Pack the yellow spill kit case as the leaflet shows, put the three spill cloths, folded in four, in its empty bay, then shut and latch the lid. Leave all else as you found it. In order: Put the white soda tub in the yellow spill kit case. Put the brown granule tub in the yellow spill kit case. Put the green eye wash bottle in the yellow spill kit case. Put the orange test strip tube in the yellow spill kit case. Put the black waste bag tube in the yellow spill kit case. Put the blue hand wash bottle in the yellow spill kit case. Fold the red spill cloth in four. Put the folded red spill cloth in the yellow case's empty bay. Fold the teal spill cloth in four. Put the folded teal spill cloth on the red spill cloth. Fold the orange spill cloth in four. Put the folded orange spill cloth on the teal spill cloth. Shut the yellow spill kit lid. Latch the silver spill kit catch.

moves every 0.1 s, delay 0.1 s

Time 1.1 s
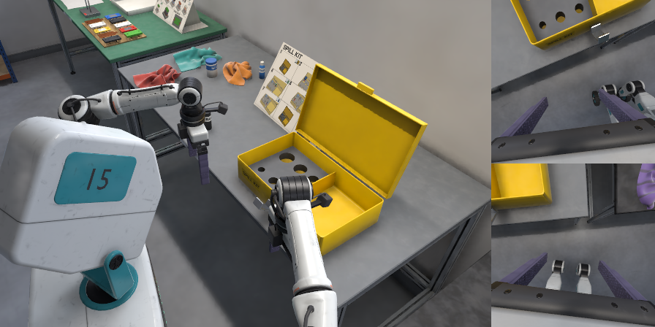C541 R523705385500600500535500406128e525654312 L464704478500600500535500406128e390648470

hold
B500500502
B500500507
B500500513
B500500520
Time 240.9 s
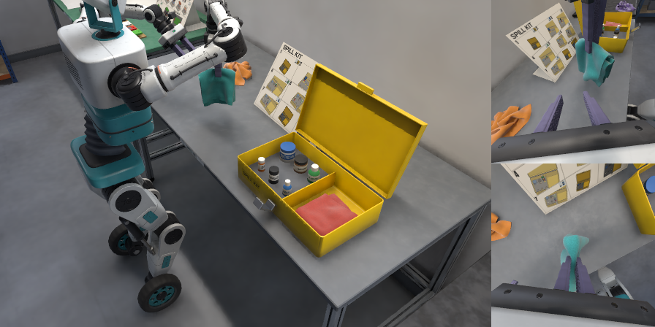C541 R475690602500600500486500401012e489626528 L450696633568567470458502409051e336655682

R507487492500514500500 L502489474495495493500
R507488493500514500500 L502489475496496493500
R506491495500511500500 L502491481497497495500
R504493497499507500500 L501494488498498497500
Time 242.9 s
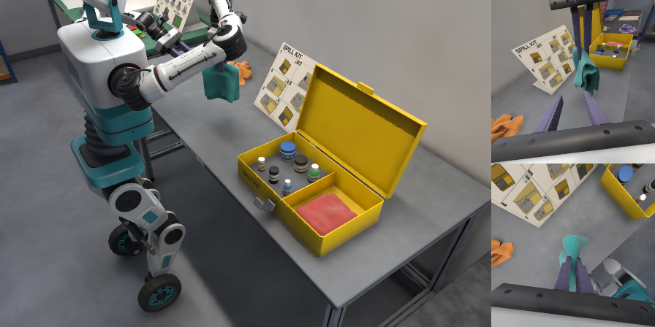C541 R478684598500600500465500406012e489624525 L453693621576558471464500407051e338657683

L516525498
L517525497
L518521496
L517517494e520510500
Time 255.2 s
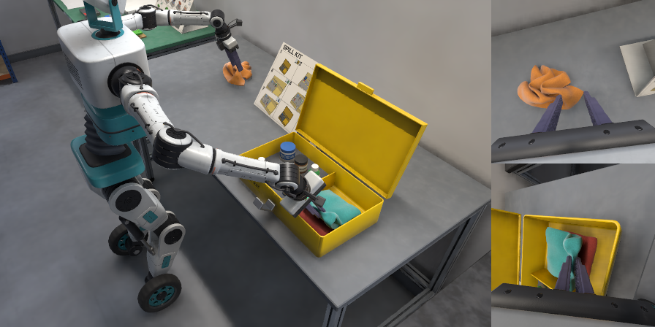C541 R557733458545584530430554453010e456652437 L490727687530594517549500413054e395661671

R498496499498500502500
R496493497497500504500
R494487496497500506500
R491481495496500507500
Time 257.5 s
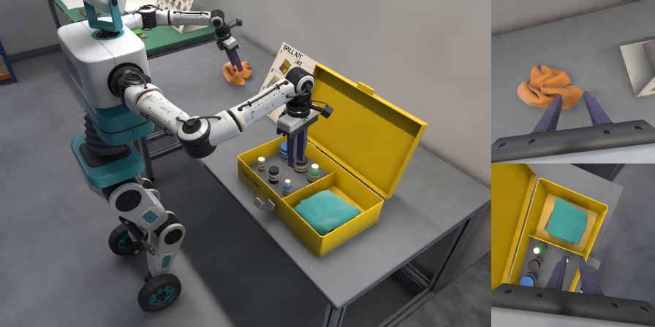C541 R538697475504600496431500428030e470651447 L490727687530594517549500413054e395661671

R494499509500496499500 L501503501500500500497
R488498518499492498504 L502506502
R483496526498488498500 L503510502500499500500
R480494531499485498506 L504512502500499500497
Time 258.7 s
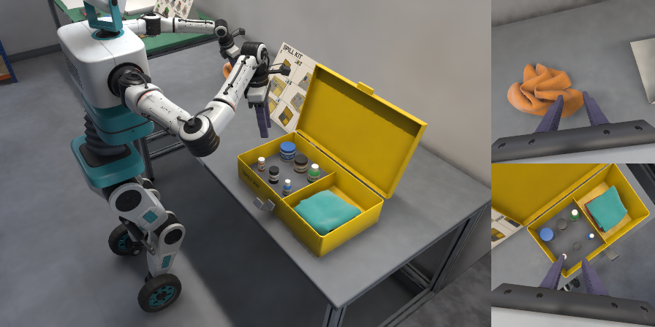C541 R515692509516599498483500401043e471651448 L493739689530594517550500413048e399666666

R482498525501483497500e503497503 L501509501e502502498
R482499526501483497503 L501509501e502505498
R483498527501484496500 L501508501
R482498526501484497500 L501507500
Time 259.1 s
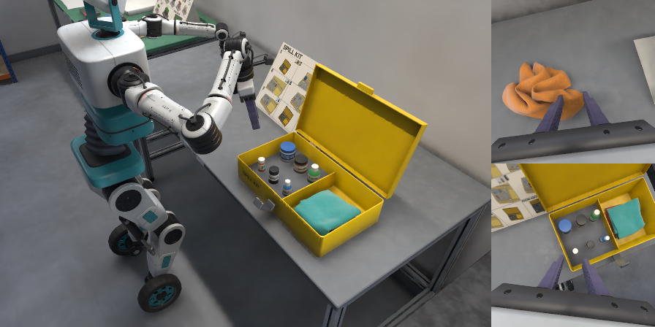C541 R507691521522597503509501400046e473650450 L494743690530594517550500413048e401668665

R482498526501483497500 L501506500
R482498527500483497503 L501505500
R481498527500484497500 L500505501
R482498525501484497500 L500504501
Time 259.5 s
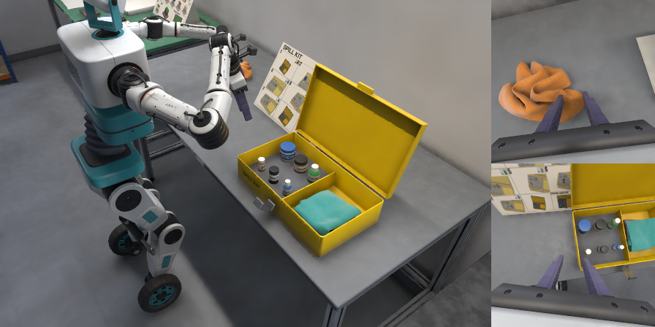C541 R499690532526596510533500406049e477649454 L494746690530594517550500413048e401669664

R487498519501487497500 L500503500
R491499513501492498500 L500503499
R496500507
R499500502500499500500
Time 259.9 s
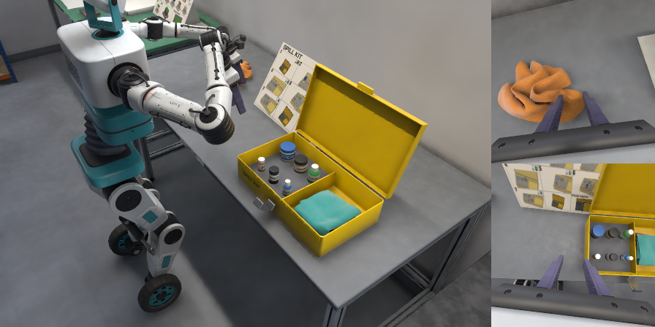C541 R494689540527595515549500413049e481649459 L494746690530594518550500413048e402670664

hold
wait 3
L500502500499500500492
hold
L500502500500500500492
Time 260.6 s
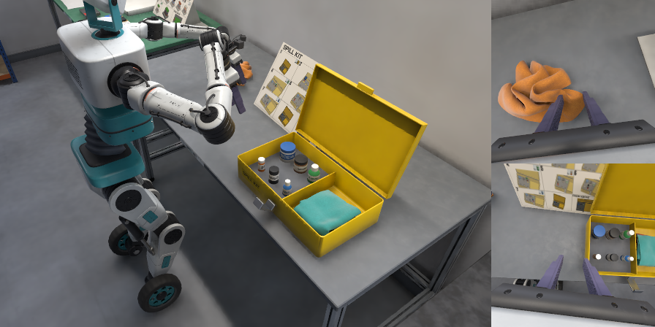C541 R494689540527595515549500413049e481649459 L494746690530594518550500413048e402670664

hold
L500502499499500500490
L500502499
L500502499500500500504
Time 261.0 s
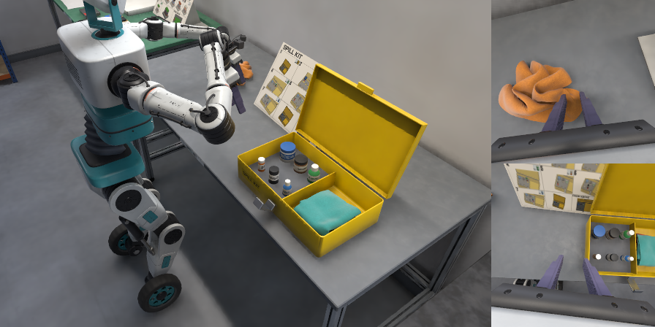C541 R494689540527595515549500413049e481649459 L494746690530594518550500414033e402670664

hold
L500502500499500500497
L500502500499500500500
hold
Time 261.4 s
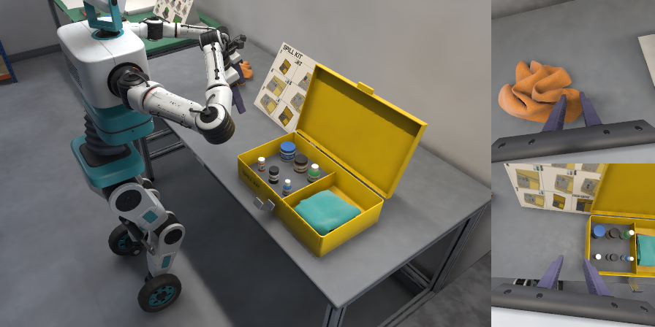C541 R494689540527595515549500413049e481649459 L494746690530594518550500414036e402670664

L499502500
hold
hold
L499502499500500500495
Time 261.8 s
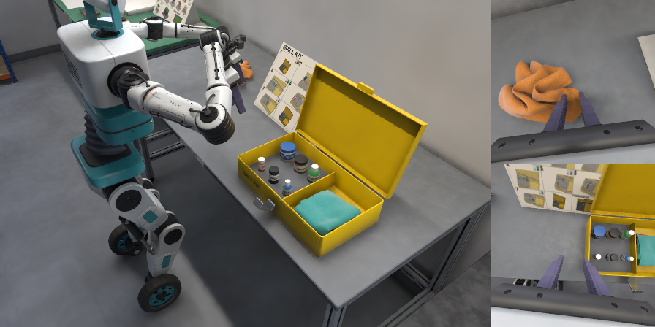C541 R494689540527595515549500413049e481649459 L494746690530594518550500414030e402670664

hold
hold
L500502500
L500502500499500500495
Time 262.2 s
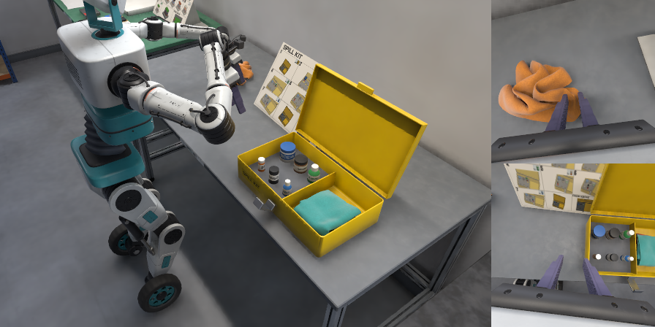C541 R494689540527595515549500413049e481649459 L494746690530594518550501414025e402670664

hold
hold
hold
L500502499500500500494
hold
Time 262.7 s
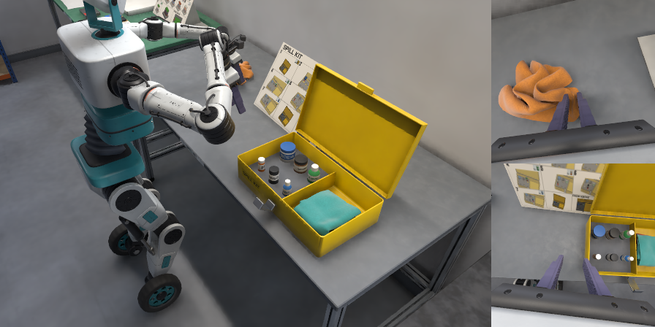C541 R494689540527595515549500413049e481649459 L494746690530594518550500414020e402670664

hold
L499502500
L499502500499500500495
hold
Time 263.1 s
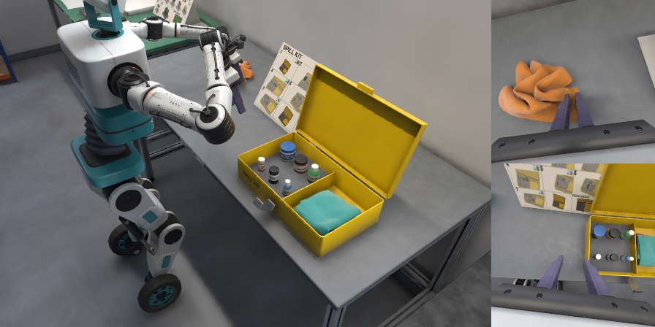C541 R494689540527595515549500413049e481649459 L494746690530594518550500414009e401670664

hold
hold
L500502500500500501497
hold
hold
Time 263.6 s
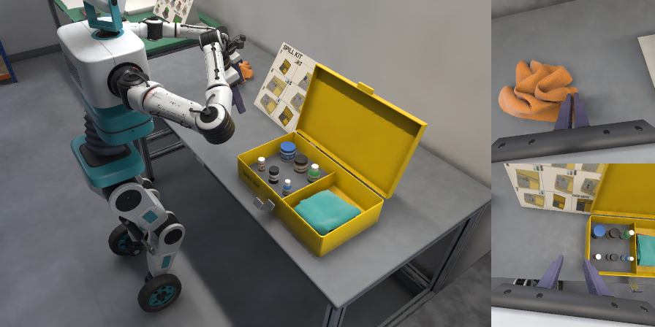C541 R494689540527595515549500413049e481649459 L494746690530594518550500414006e402670664

hold
hold
L500502499500500500490
hold
hold
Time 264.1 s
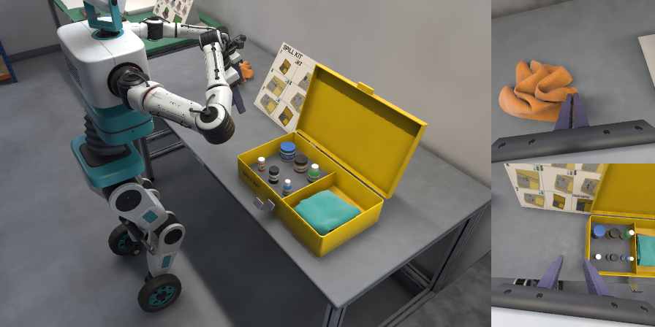C541 R494689540527595515549500413049e481649459 L494746690529594518551501414005e402670664

hold
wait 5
R499500504502497500500 L499496500
R498500507503495499500 L498490499
R497499510505492498500 L498482499
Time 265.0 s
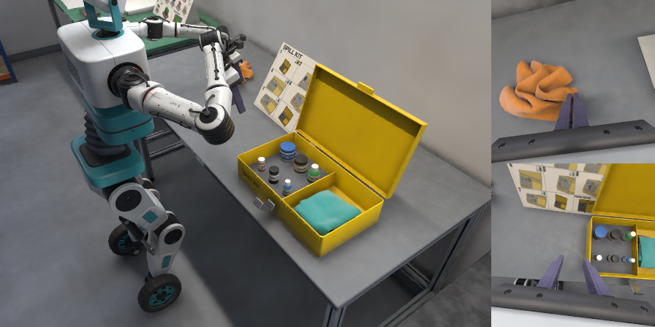C541 R494689541527595517551501414049e480649458 L494745690529594518550501414004e401669664

R496499513506490497500 L498477499
R495499514507489497500 L497474499
R495499514507489497500 L496475498
R494499514507489497500 L495470497500500499500e489485510
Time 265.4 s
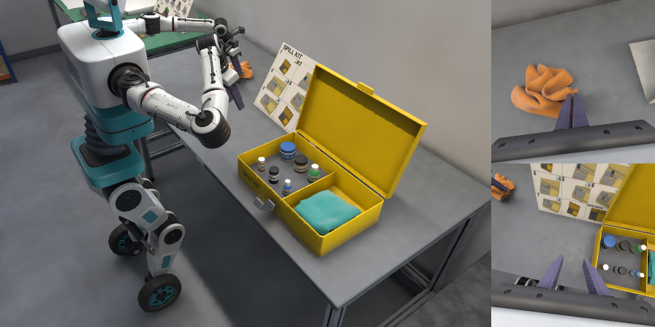C541 R492689546527591530563506423049e478650455 L493735689530594518551501414004e399666667

R494500514507489497500 L492465496501500497500e483482515
R494499514507489497500 L490461494502500496500
R494499514506489497500 L488460492502500496500
R495499514507490498500 L487458492502500496500
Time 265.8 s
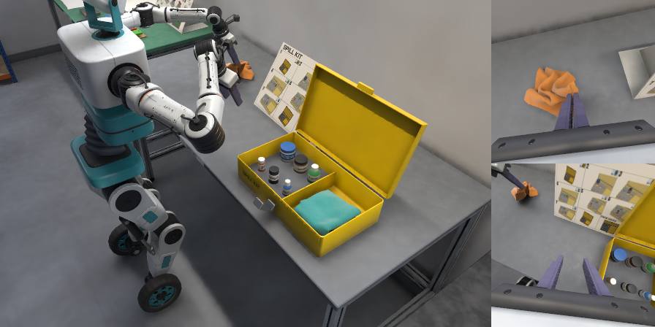C541 R489688552525586543576510436049e474651451 L489720687534592520551500414004e392659673

R495499514507489498500 L487458492502501496500
R494498513507489497500 L487458491503501495500
R494499513507489497500 L486459490503500495500e481481508
R494499513507489497500 L485459489502499495500e484481506
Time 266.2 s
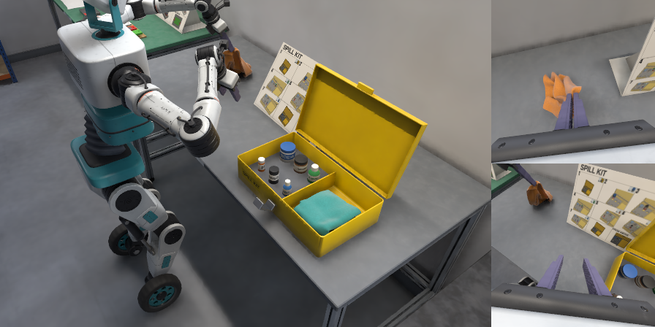C541 R487688559521580556586513450049e471651448 L483701683541588524550500414004e383652678

R494499513506490497500 L484457487502499496500
R494498514507490497500 L483457484503500496500
R494498514507489497500 L482457483503500495500
R493499512507489497500 L481458482503499495500
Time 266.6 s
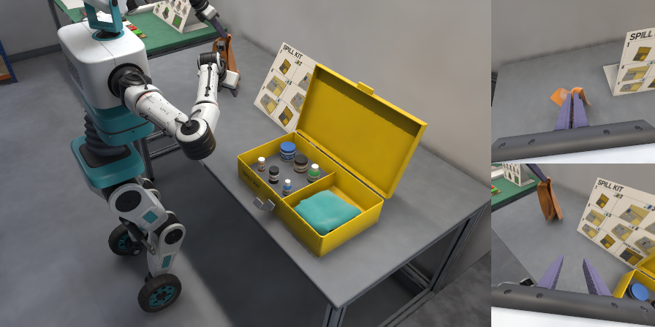C541 R484687565513573567594513468049e469652446 L475680676548582529551500414004e374644680

R493498513507489497500 L481458481503499495500
R494498513507489498500 L481459480503499495500
R494498513506489498500 L481460480503499495500e492482499
R493499512506490497500 L481465477503499495500e494482498
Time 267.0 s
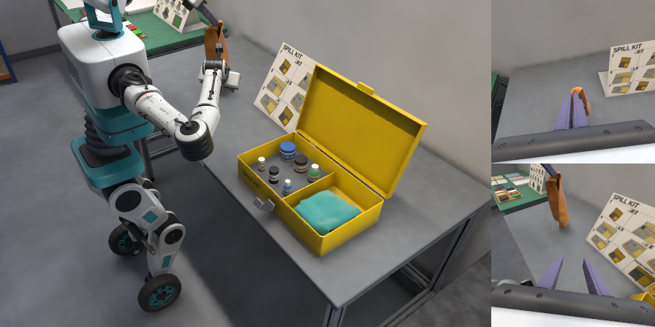C541 R481687570505566575598512484049e468652446 L467664668554577533553500415004e371639681

R492499512507490497500 L481471474503499496500e497483497
R493498512507489497500 L482477474502499496500
R494498513507489497500 L484482474502498497500
R493499513507489497500 L485487473502498498500
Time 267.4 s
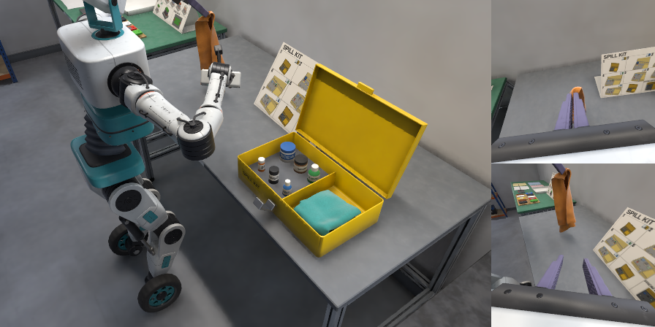C541 R478686576493557582600507503049e470653447 L458651656559571538555500416004e369630679

R493499512507489497500 L484489472502499498500
R493498511506490497500 L484489472502499497500e503482493
R493498511506490497500 L485491473501499497500e499475490
R494499509505492498500 L488493479501499498500e498477491
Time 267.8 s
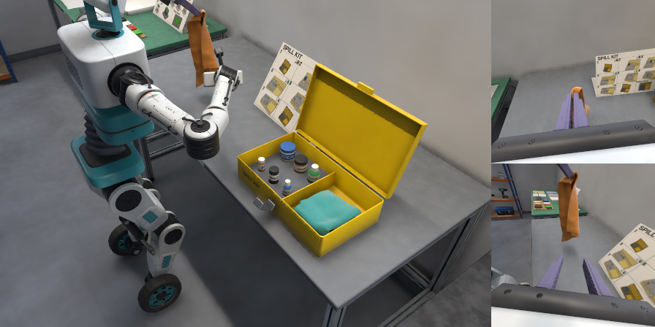C541 R475685581484550585598503518049e472654449 L452647645561568541556500417004e371625677

R497499505504495499500 L492496486e498484493
R499500503 L496498493
R500500501
hold
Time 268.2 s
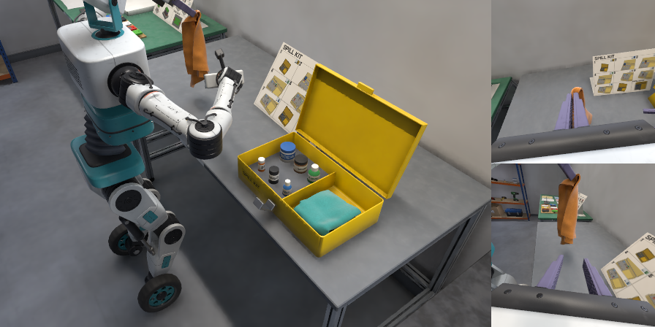C541 R474685583478547586597500524049e474656451 L450645639561567542556500417004e370618674

hold
hold
hold
hold
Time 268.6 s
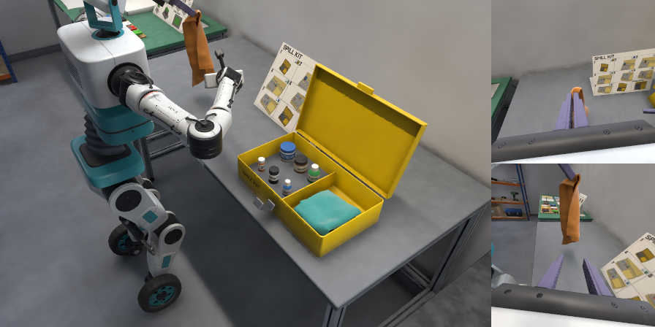C541 R474685583479547586597500524049e474656451 L450645640561567542556500417004e370618674

R499500499
hold
hold
hold
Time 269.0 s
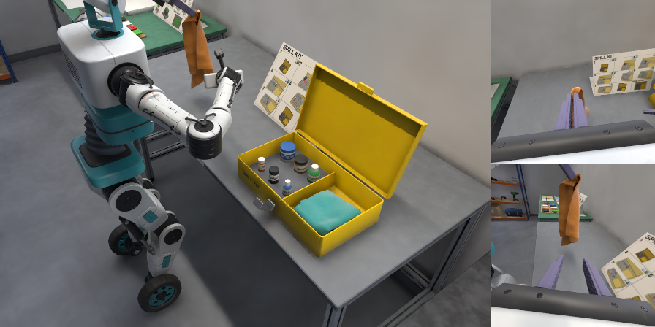C541 R473685583479547586597500524049e474655451 L450645640561567542556500417004e370618674

hold
hold
hold
hold
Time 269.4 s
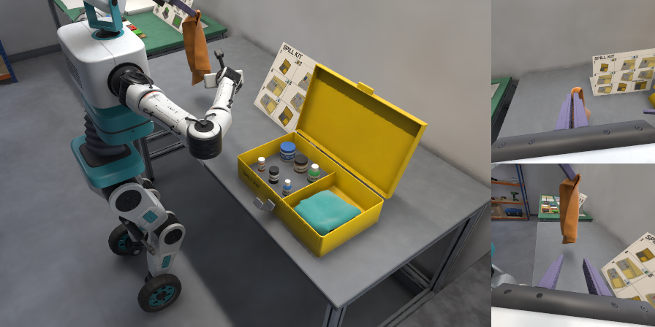C541 R473685583479547586597500524049e474655451 L450645640561567542556500417004e370618674

hold
hold
hold
hold
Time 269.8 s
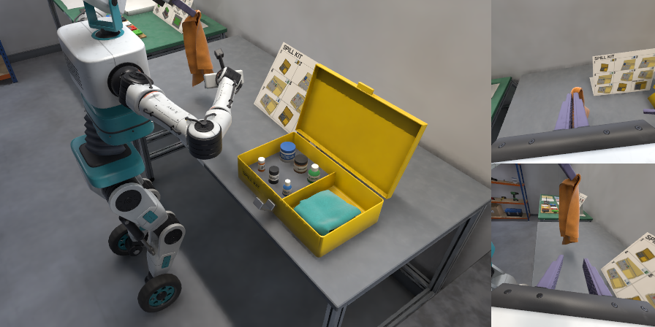C541 R473685583479547586597500524049e474655451 L450645640561567542556500417004e370618674

hold
hold
hold
hold
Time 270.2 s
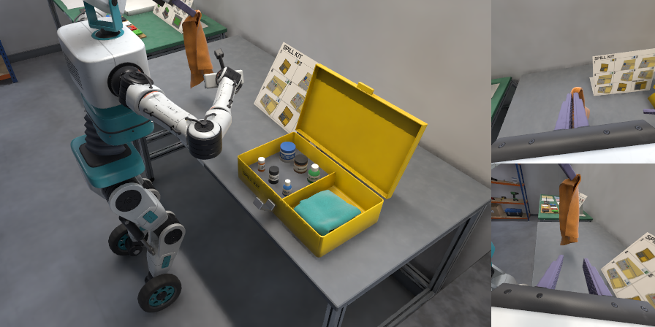C541 R473685583479547586597500524049e474655451 L450645640561567542556500417004e370618674

hold
hold
hold
hold
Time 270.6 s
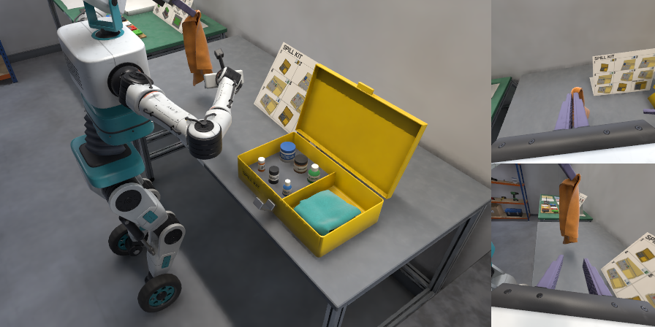C541 R473685583479547586597500524049e474655451 L450645640561567542556500417004e370618674

hold
hold
hold
hold
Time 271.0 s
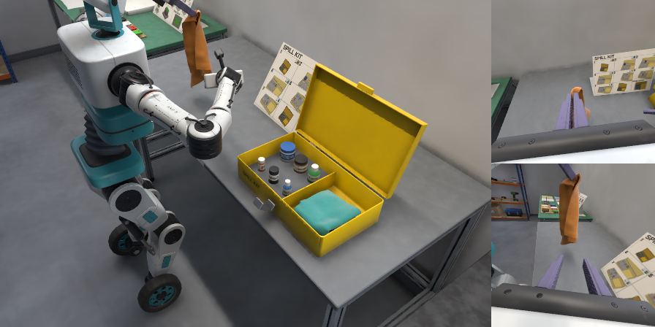C541 R473685583479547586597500524049e474655451 L450645640561567542556500417004e370618674

hold
hold
hold
hold
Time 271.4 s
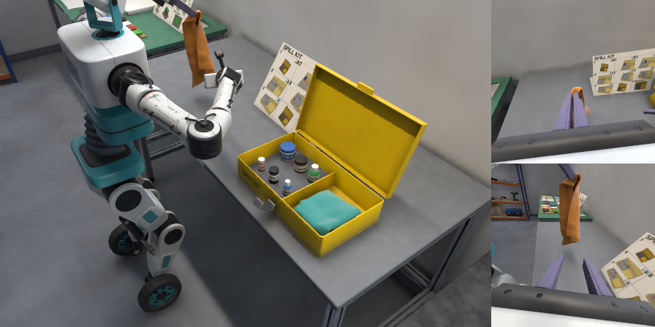C541 R473685583479547586597500524049e474655451 L450645640561567542556500417004e370618674

hold
hold
hold
hold
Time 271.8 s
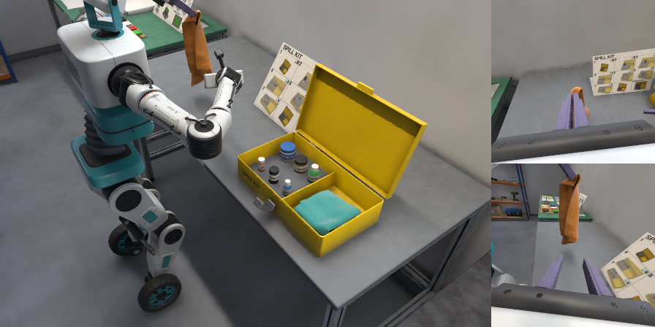C541 R473685583479547586597500524049e474655451 L450645640561567542556500417004e370618674

hold
hold
hold
hold
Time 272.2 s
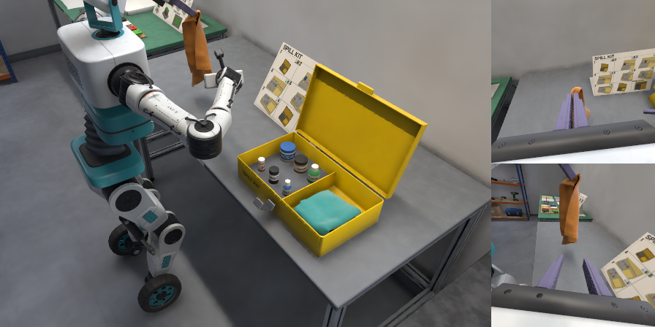C541 R473685583479547586597500524049e474655451 L450645640561567542556500417004e370618674

hold
hold
hold
hold
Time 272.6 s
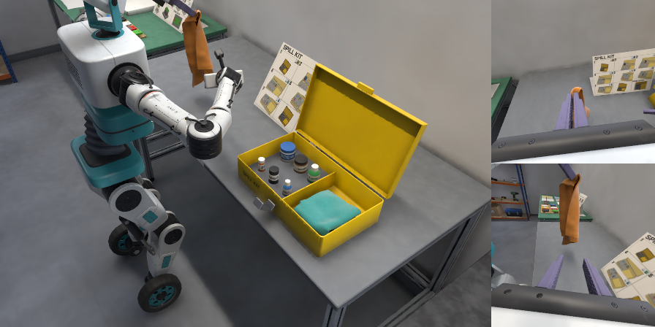C541 R473685583479547586597500524049e474655451 L450645640561567542556500417004e370618674

hold
hold
hold
hold
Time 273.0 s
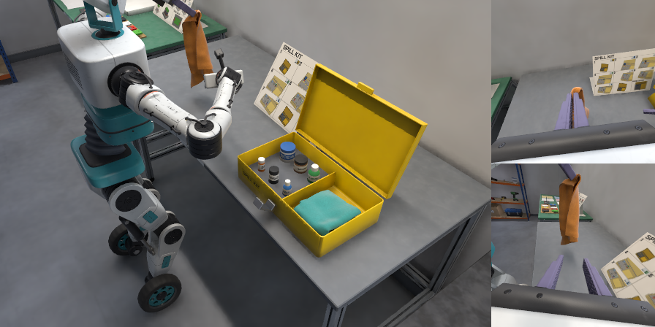C541 R473685583479547586597500524049e474655451 L450645640561567542556500417004e370618674

R500502506500501500500e505498503 L501501501500497500500
R499503512501503500500 L502501503500494500500e504490493
R498504517502505499500 L504502504500490500500e504483489
R496506521503507499500 L505502505500488499500e506481487
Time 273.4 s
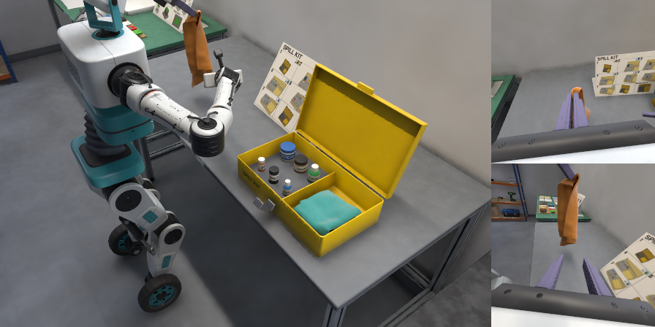C541 R473686586481546587598500521049e476655453 L450645641558567546561500421004e371616672

R496506523504507500500 L505502506501488499500e507481485
R497506523504507500497 L504503506500488500500e507481484
R497506523503507500500 L504503505500487500500e507481483
R496505523503507500500 L504502505500487500500e508482482
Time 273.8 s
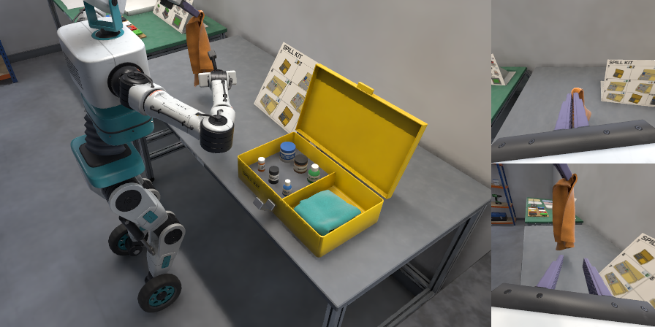C541 R471689596491541591599499511049e481657459 L452647643549567556575500434004e374608666

R497505522503508500500 L504503505500487500500e508483481
R497505522504508500500 L504503505500487500500e508483481
R498505523504508500500 L504502505500488500500e508484480
R498505523504508500500 L504502505500488500500e508486480
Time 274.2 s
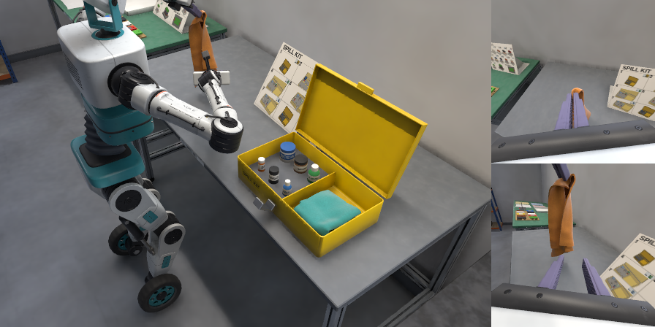C541 R469691607500537593600499500046e487666469 L454648645537567565587500450004e378600658

R498506523503507499500 L504503505500487499500e511491482
R498506523503507499496 L504503504500487499500e512492482
R497506523504508500500 L504503504500488500500e511490480
R497505522504508500500 L504502504500488500500e511491479
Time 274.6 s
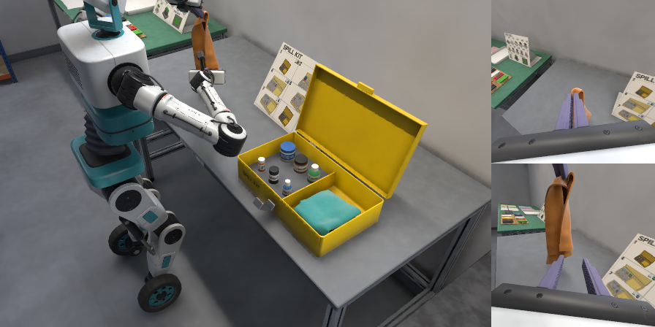C541 R468694617511532594599498489046e488679482 L456649647524567570595500468004e383595649

R497505522503507500500 L504502504500488499500e513496482
R497506522503507500496 L504503504500487499500e515500485
R497506522503507500500 L504503504500487500500e515500483
R496505521503507500500 L504503504500488500500e513498481
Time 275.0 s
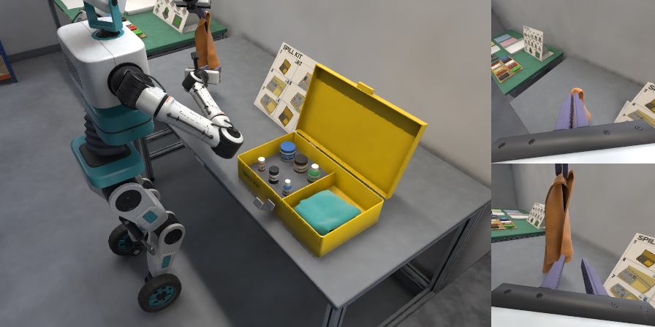C541 R467696627521528594598500478041e485692496 L458650649510567574599500486004e388593642

R497504516503505499500 L503501503500491500500e509498486
R498503510502504499500 L501501502500494500500
R499502505501502500500
hold
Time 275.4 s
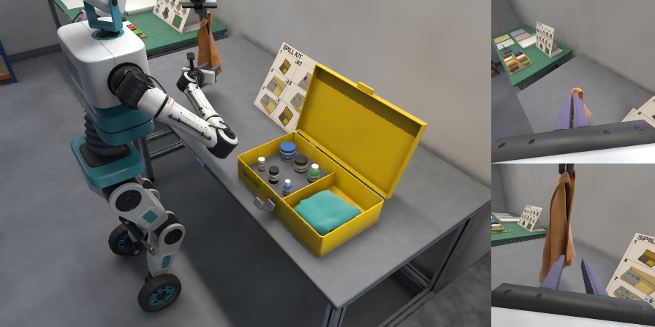C541 R466698633528524593596500471041e480700505 L459651650501567574600500499004e393593636

hold
hold
hold
hold
